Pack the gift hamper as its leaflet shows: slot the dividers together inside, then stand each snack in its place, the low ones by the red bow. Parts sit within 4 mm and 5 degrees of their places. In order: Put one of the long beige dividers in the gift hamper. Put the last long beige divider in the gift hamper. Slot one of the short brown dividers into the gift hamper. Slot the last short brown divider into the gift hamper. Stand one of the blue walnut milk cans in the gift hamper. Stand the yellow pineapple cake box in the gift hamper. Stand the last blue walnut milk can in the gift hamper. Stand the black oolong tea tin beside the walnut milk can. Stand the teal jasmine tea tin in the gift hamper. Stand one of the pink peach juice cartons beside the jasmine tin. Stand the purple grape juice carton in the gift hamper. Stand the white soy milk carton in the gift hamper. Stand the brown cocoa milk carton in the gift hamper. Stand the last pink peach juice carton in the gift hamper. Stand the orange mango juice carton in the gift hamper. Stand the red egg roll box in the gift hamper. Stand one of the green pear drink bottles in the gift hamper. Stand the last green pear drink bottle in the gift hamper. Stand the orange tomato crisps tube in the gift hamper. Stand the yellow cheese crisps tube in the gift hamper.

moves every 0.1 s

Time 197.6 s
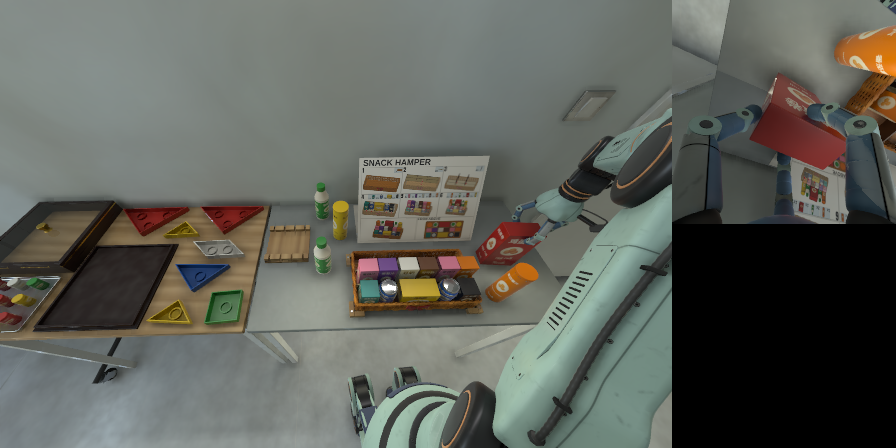C551 R645634352499600500400499504060t500462646i534519647m468519646e591535295

Rt500505499i494497499m504498499
Rt500513497i485492496m512493496
Rt500519495i477488492m520488492
R499498500t500518494i477487490m522488491
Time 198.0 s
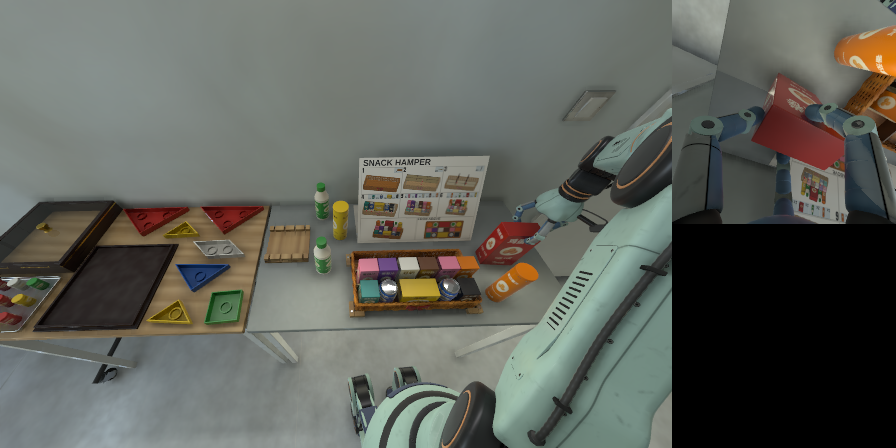C551 R645634352499600500400499504052t500468646i531517646m469516646e591535295

R497487500t500515495i477488491m522489492
R493475499m522490492
R479467498m523491492
R465464497500499501500
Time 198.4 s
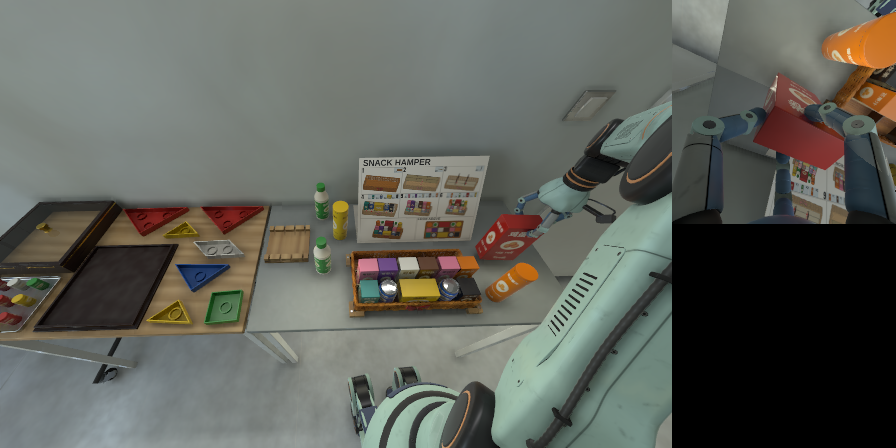C551 R638623351500600501400500504051t500469645i531516646m470516646e586531291

R458464496
R456468496500499501500i476490491
R453474496500499502500
R449479495499498502500
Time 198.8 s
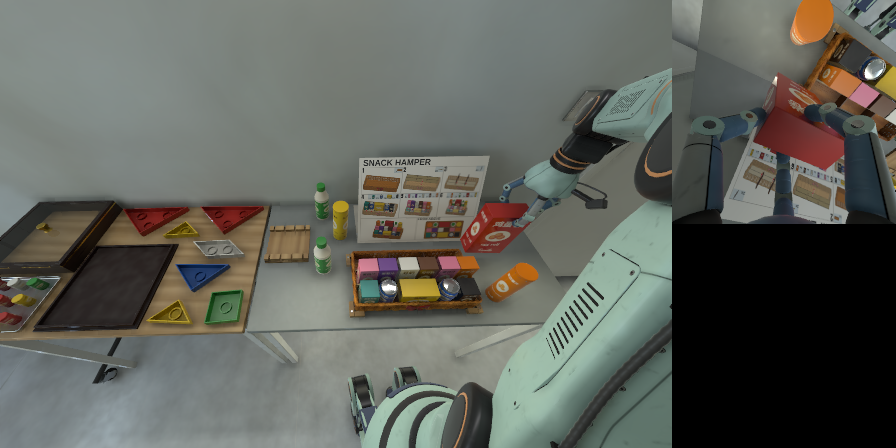C551 R618610349499600501400499502051t500469645i531517646m470516646e574521283

R448481495499498502500
R447481495500499502500i476491491m523492491
R448481495500499502500
R448482495500499502500
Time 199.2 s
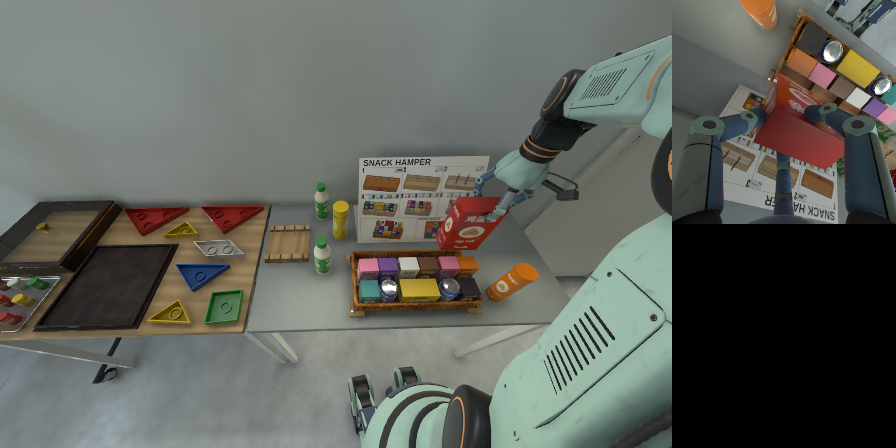C551 R595602347497600501400497500051t500469645i531517646m470517646e563515273

R447484496500498503500
R448488496t500512496i475491491m524492491
R450498496499499502500
R455510496499499502500
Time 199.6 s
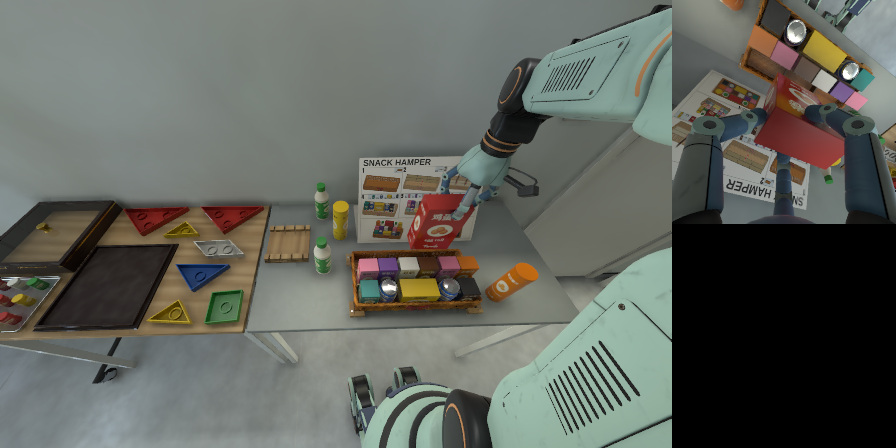C551 R572600344496600500400496498051t500470645i531517646m470517646e556512265

R472528497500499502500i475492490m524493491
R489541499
R498538500
R500525500
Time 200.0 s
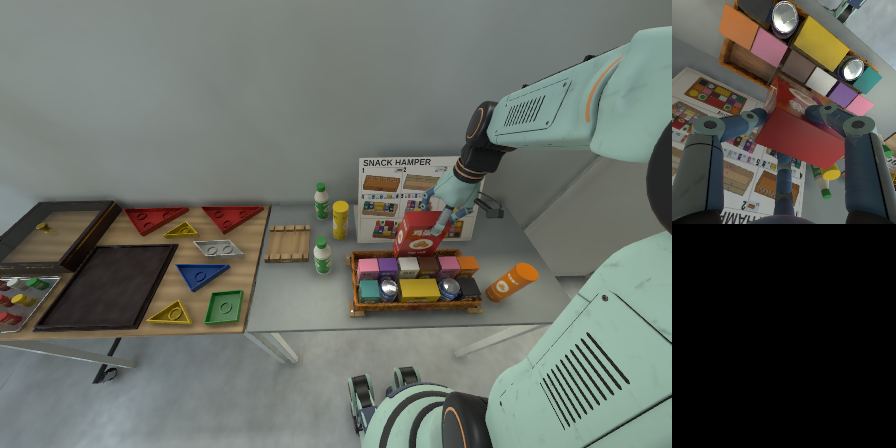C551 R567615344494600500400494497051t500470645i531518646m470517646e556513268

R500512500
R500504500t500510497i475492491m524493492
hold
hold
Rm526493491
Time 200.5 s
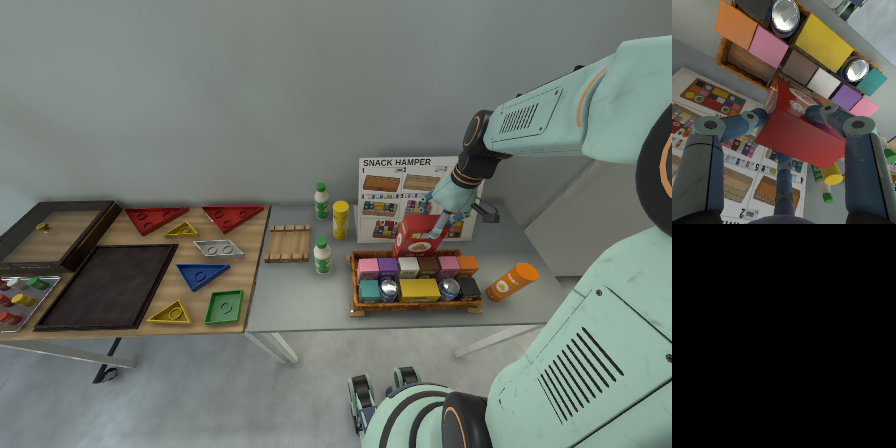C551 R567617344494600500400494497051t500470645i531518646m470518646e556513269

hold
hold
R499501498500499500500
R498502497500499499500
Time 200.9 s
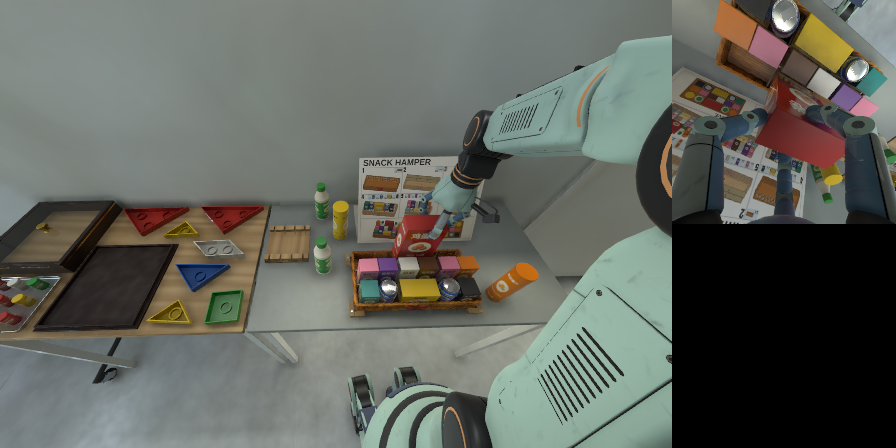C551 R567617343494600500400494496051t500470645i531518646m470518646e556513269

R496503497500499497500
R495504498501499496500t500508498i475493491m525493491
R495506499501500497500
R496508499500500498500
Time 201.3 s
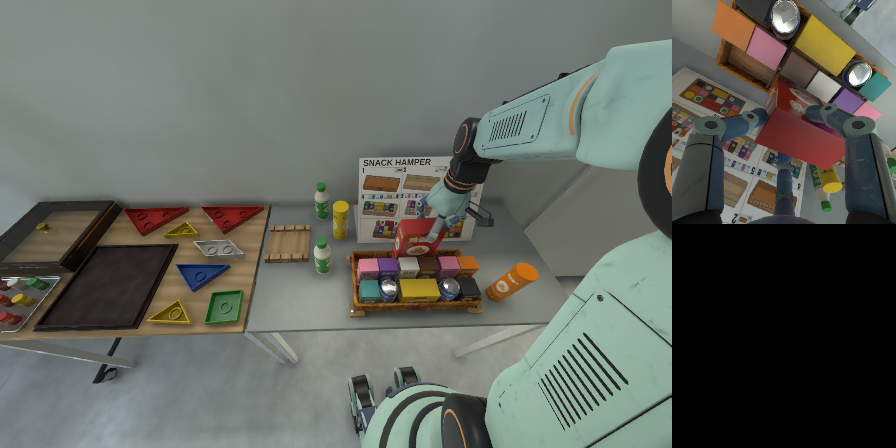C551 R566620342499600501400499495051t500470645i531518646m470518646e555513269

R498507501t500508497m525494491
R499505501500500499500
R498502501i474493491
R497501500
